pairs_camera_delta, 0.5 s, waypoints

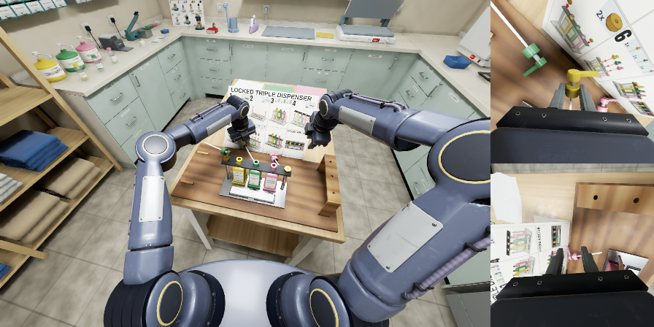R 253 -85 681, 4 32 95, -3 95 -32, 34. L -5 -91 826, 11 50 86, 90 -42 13, 26. Base. Camera 672, 0 -64 -77

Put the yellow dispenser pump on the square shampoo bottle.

R: position x=+0 y=+0 z=+0 | L: position x=-3 y=-71 z=-98 rotation rx=+30.9 ry=-5.5 rz=+10.4 grip=-26 | base forward=+0 left=+0 turn_left=+0.0
